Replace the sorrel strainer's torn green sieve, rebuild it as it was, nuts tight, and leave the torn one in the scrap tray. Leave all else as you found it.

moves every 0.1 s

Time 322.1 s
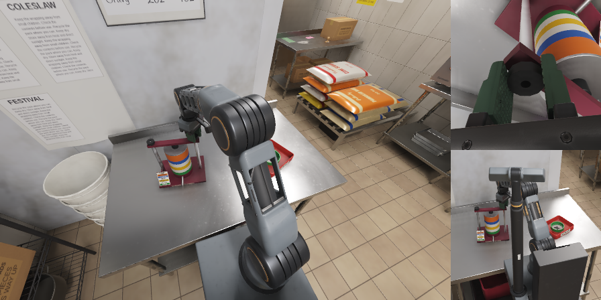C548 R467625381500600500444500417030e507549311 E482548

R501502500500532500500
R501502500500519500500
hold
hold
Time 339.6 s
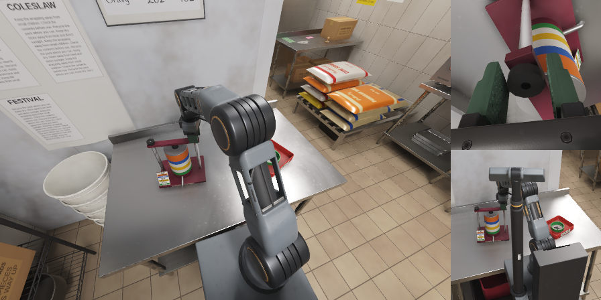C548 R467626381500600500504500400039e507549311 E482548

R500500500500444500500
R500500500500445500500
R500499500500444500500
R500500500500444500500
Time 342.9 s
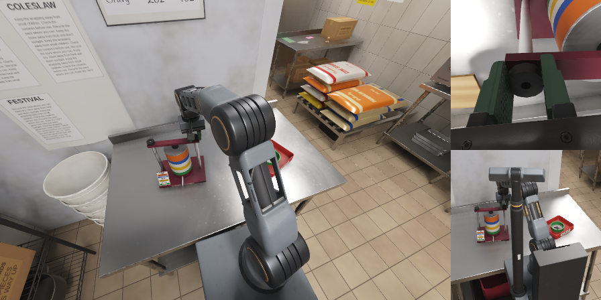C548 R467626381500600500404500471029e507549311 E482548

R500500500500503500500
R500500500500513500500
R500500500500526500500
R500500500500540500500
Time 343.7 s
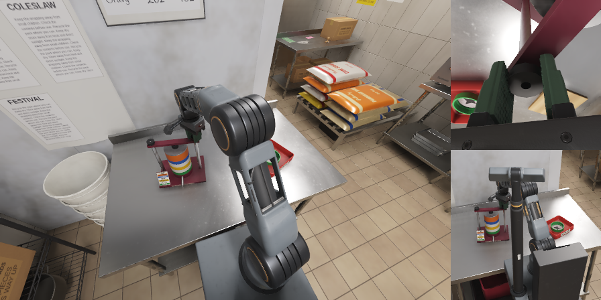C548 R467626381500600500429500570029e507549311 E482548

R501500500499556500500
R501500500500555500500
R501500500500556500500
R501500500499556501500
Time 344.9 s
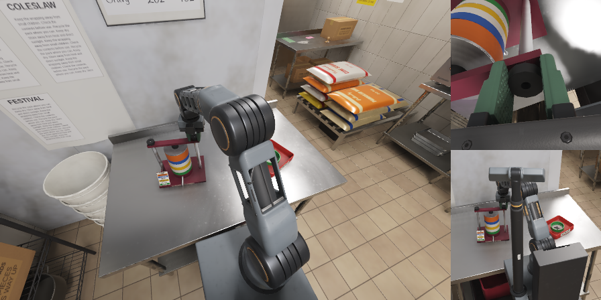C548 R467626381501600500599500488029e507549311 E482548

R500500500499556501500
R500500500500555501500
R500500500500555501500
R500500500500556501500
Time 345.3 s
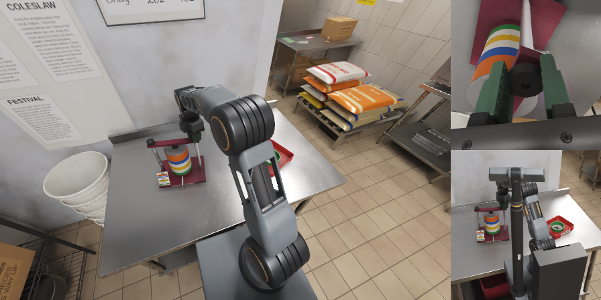C548 R467626381501600500558500419029e507549311 E482548

R500500500500555501500
R500500500500555501500
R500500500500556501500
R500500500500556501500
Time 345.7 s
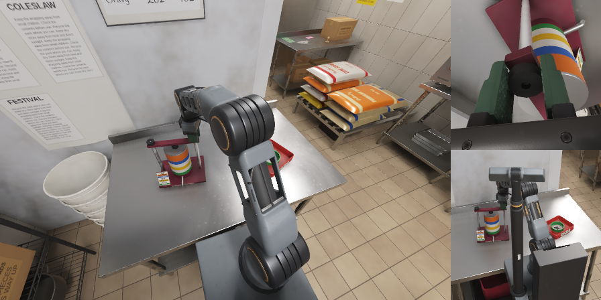C548 R467626381501600500480500402029e507549311 E482548

R500500500500554501500
R500500500500545500500
R500500500500534500500
R500500500500519500500
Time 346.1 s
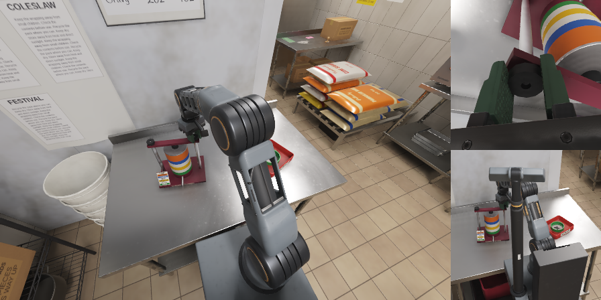C548 R467626381500600500428500431029e507549311 E482548

hold
hold
R500500500500500500510
hold
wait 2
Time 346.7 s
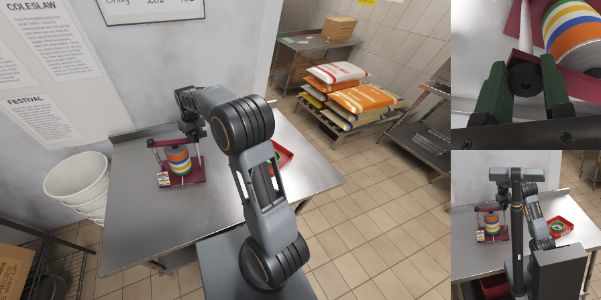C548 R467626381500600500426500432032e507549311 E482548

hold
hold
R500500500500498500500
R500500500500487500500
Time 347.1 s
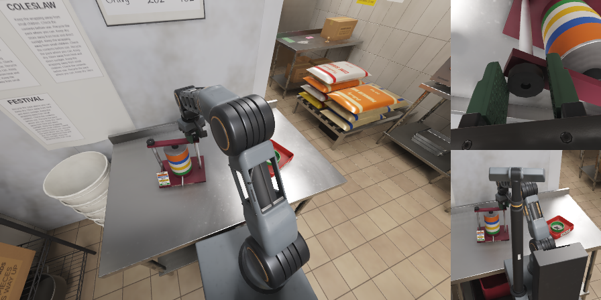C548 R467626381500600500429500430039e507549311 E482548

R500500500500474500500
R500500500500460500500
R500500500500450500500
R500500500500446501500
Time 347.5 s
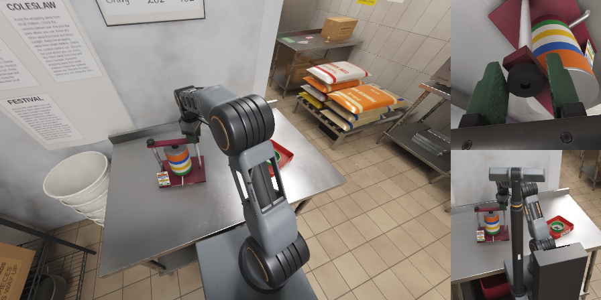C548 R467626381500600500484500401039e507549311 E482548

R500500500500445501500
R501500501501444500500
R501500500501445500500
R500500500500445500500
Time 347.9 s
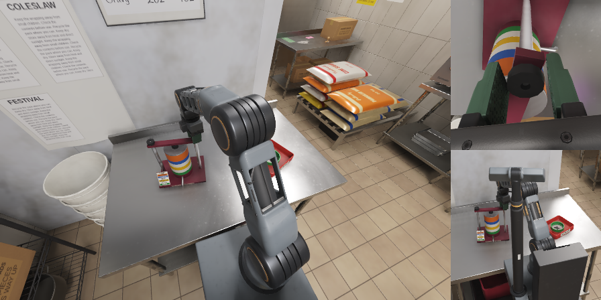C548 R467626381500600500561500421039e507549311 E482548

R500500500500444500500
R500500500500444500500
R500499500500444500500
R500499500500445500500
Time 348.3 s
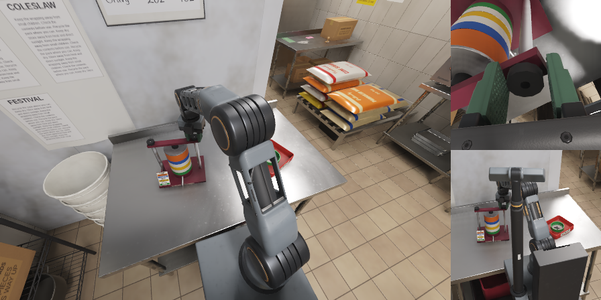C548 R467626381500600500600500492039e507549311 E482548

R500500500501445500500
R500500500501445500500
R500500500500444500500
R500500500500444500500
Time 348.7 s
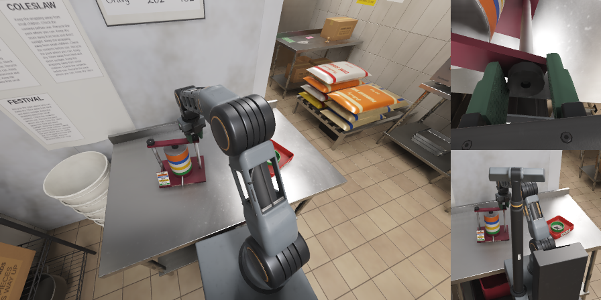C548 R467626381500600500574500567039e507549311 E482548

R500500500500444500500
R500500500501444500500
R500500500501444500500
R500500500500444500500
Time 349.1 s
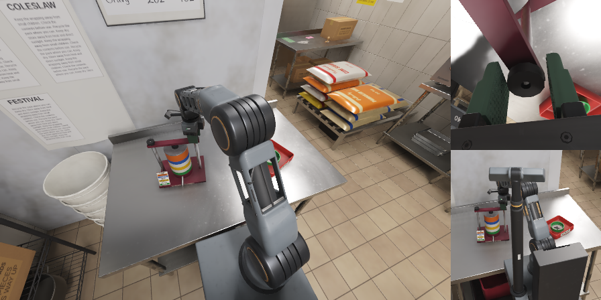C548 R467626381500600500500500600039e507549311 E482548

R500500500500444500500
R500500500501444500500
R501500500501445500500
R500500500500444500500
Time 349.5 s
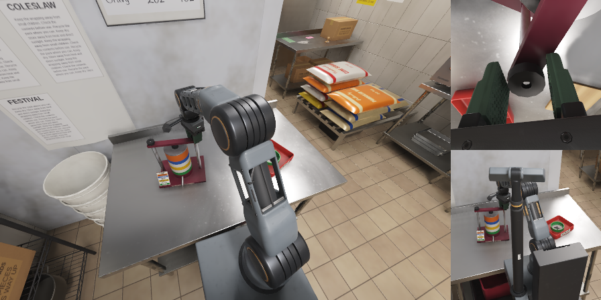C548 R467626381500600500433500575039e507549311 E482548

R500500500500445500500
R500500500501445500500
R500499500501446500500
R500499500500454500500
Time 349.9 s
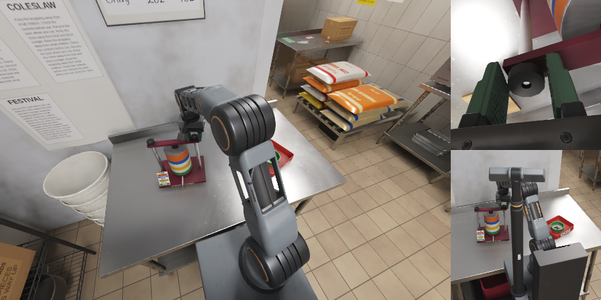C548 R467626381500600500400500494039e507549311 E482548

R500500500500467500500
R500500500500481500500
R500500500
hold
